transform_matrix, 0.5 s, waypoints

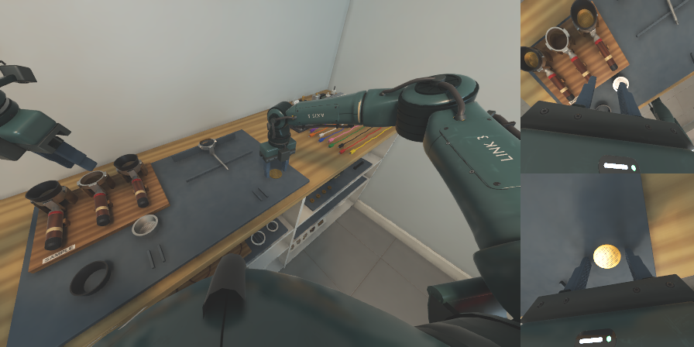R 552 -131 28, -1 1 -100, 34 -94 -1, 62. L 428 318 226, 29 -9 -95, -30 -95 0, 39. Base. Camera 111 -12 456, 71 -10 -70, -14 -99 0
right matrix: 0.939 0.343 -0.007 0.552 0.343 -0.939 0.010 -0.131 -0.003 -0.011 -1.000 0.028; gripper: 0.062
left matrix: 0.908 -0.304 0.288 0.428 -0.290 -0.953 -0.089 0.318 0.301 -0.003 -0.954 0.226; gripper: 0.039
base: 0.000 0.000 0.000

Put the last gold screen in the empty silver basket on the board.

right matrix: 0.939 0.343 -0.006 0.551 0.343 -0.939 0.010 -0.131 -0.002 -0.011 -1.000 0.022
